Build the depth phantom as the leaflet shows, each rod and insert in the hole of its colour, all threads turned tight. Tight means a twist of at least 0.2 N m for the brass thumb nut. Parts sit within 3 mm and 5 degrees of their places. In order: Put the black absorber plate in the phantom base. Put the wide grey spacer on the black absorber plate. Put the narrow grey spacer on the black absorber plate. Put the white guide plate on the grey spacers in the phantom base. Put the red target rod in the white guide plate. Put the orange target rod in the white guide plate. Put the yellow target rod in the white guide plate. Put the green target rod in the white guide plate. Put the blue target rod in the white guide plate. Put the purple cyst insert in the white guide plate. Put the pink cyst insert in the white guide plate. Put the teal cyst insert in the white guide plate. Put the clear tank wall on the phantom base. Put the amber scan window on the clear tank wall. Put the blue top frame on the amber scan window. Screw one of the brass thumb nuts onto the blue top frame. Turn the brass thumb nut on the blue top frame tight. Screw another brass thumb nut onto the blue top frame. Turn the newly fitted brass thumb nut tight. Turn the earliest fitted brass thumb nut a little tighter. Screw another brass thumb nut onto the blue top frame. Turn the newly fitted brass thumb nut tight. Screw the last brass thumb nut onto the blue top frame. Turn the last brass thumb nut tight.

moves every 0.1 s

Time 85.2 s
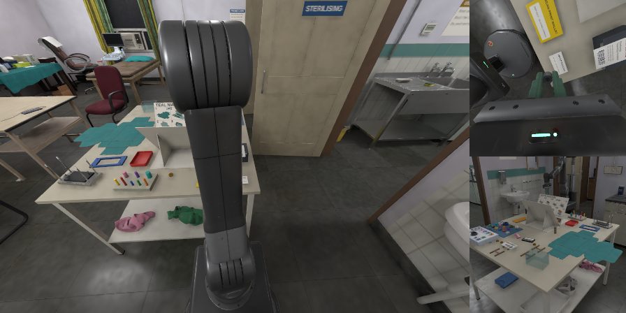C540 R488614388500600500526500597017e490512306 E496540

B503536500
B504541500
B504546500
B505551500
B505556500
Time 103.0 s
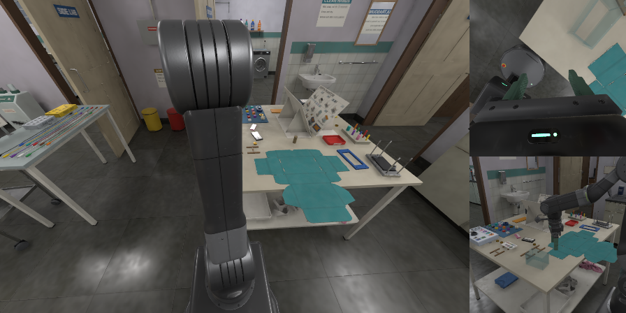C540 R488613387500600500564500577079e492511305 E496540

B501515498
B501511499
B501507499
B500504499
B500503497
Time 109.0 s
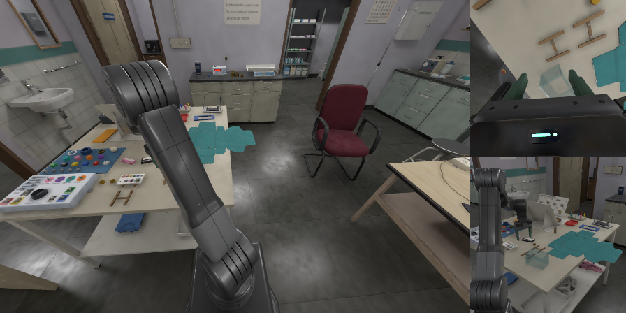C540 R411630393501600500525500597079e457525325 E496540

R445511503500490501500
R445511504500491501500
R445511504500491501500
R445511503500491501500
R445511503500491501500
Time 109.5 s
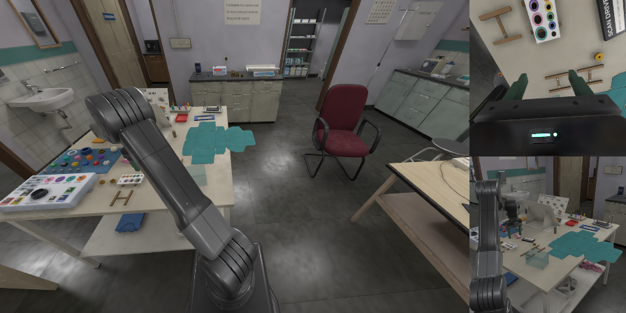C540 R381636396500600500508500600079e438538331 E496540

R445511503500491501500
R447512503500491501500
R454517503501492501500
R463523502501494501500
R478521501500496500500
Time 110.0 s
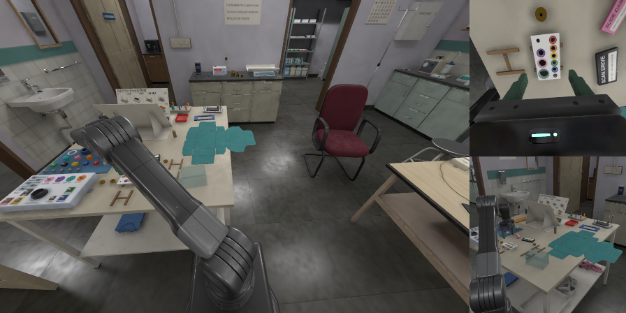C540 R356646398500600500494500600079e421558336 E496540

R492516500
R500508500
hold
R501499499
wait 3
R502498499
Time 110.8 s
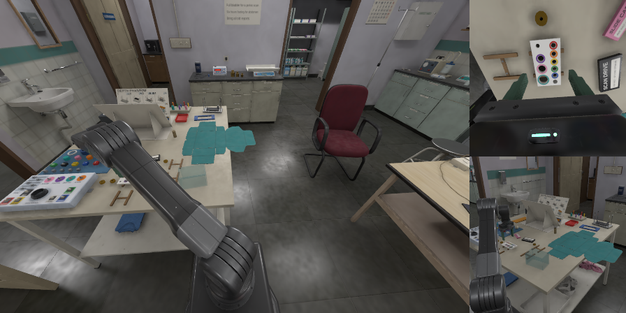C540 R355650398501600500493500600079e418561337 E496540

hold
R502498500
hold
hold
hold
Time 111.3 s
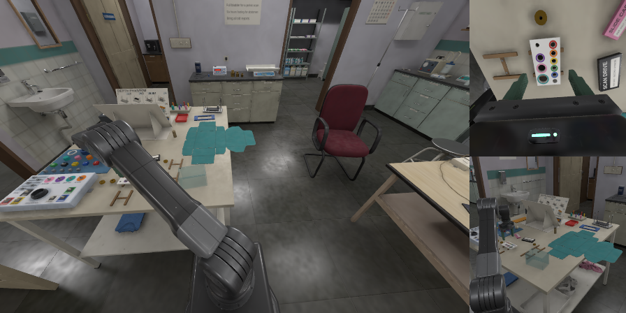C540 R356649398500600500493500600079e419561337 E496540

R501506498
R501514498
R502524498
R502530498501500501500
R502528498
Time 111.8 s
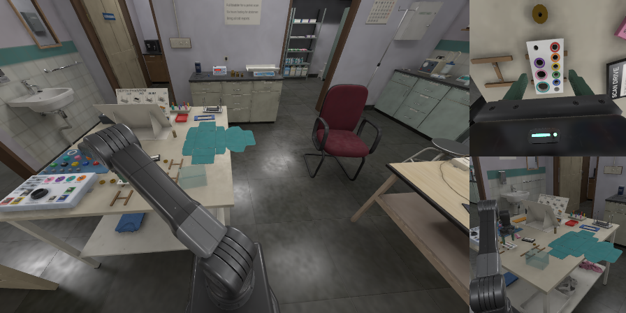C540 R356661397500600500493500600079e417564337 E496540

R501520499
R501514499
R501510500
R501505499
hold
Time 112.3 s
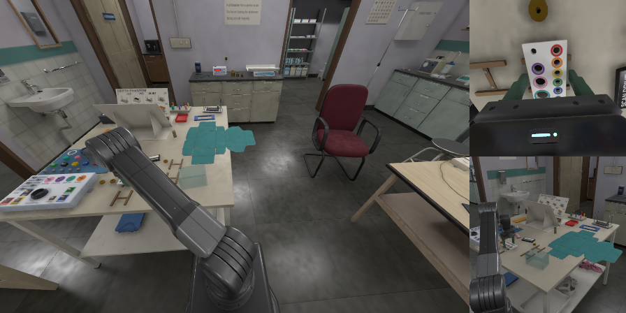C540 R356667397500600500493500600079e416567338 E496540

hold
hold
R501498500500500500460
R501498500500500500460
R501499499500500500460
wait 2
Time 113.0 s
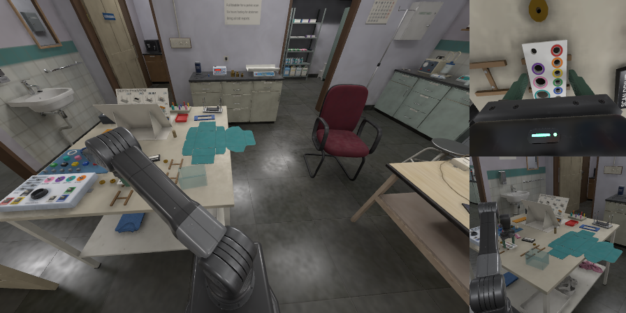C540 R356667397500600500493500600079e416567338 E496540

hold
R501499499500500500460
R501499499500500500490
R501498499500500500490
R501497499500500500490
R501491500
R501484500
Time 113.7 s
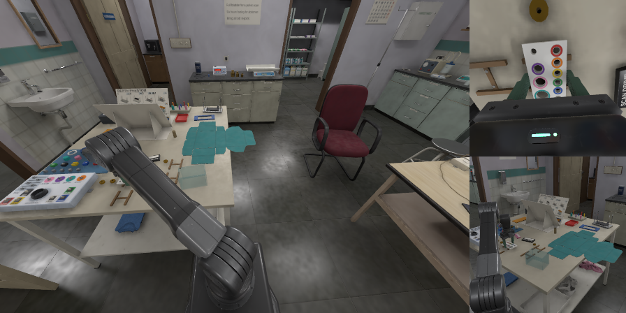C540 R356666397500600500493500600068e416567338 E496540

R505472499500503500500
R512459498500507500500
R525455498500515500500
R540463497500524500500
R550474496500531500500
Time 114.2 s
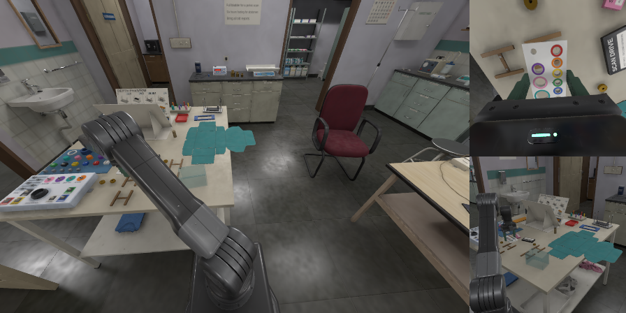C540 R366648397500600500515500599068e425552335 E496540

R554481495500534500500
R555484496499535500500
R556484496499535500500
R556484496500534500500
R556484495500534499500
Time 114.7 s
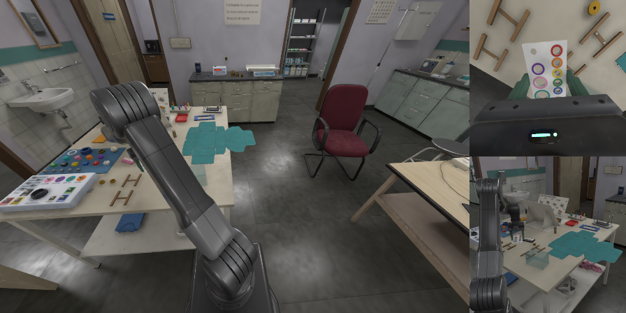C540 R395639395499600500571500570068e444534330 E496540

R556484495500535499500
R556485496499535500500
R556484496500535500500
R556484496500535499500
R556484495500535499500
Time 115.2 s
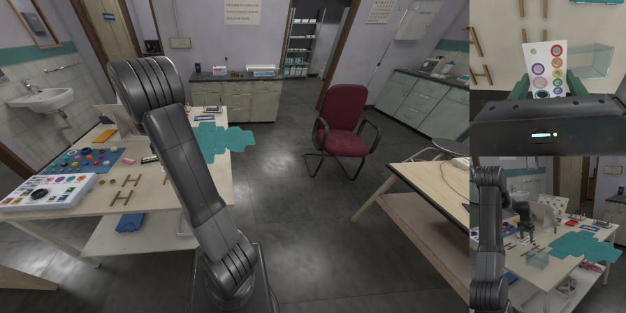C540 R424631393500600500599500512068e462522324 E496540

R556485496499535500500
R556484496500535500500
R556484496500535500500
R556484496500534499500
R556485496500534499500
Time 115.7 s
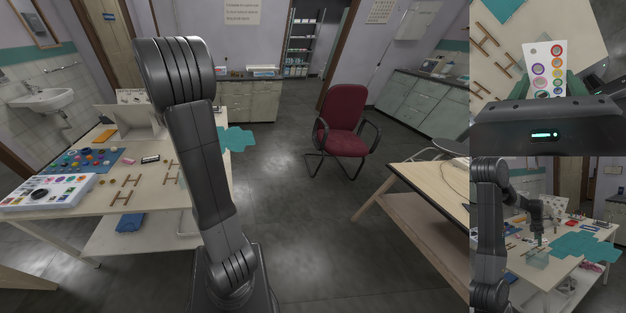C540 R454623391499600500586501449068e478515316 E496540

R556485496500535500500
R556485496500535500500
R553485496499533499500
R549486496499531499500
R539489498500525499500
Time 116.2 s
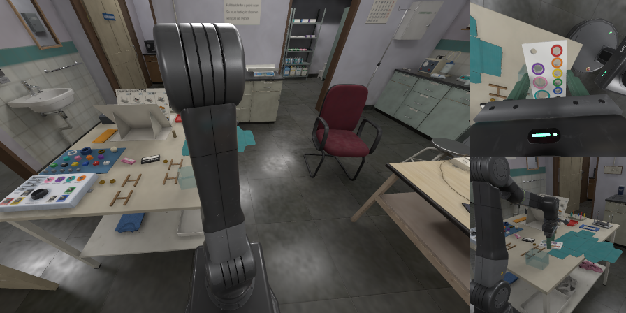C540 R479616389499600500545500411068e488512308 E496540

R527492498500516499500
R514496499500509499500
R505498500
R501499500
hold
